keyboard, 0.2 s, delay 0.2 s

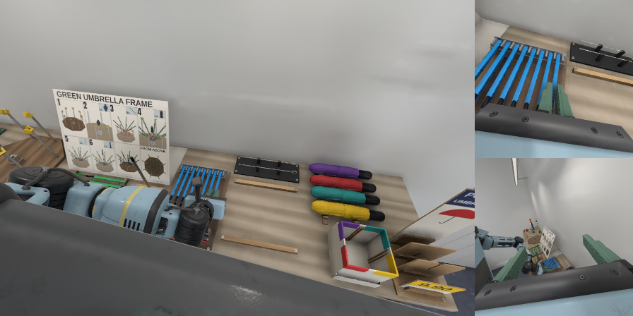R 326 99 246, -84 7 54, 54 -4 84, 109. L -78 592 352, 14 61 78, 98 0 -18, 8. Base. Head 14 49. Camera 638, 0 76 65, 100 0 0

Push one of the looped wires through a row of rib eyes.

R> x61 L> r15 e2 z14
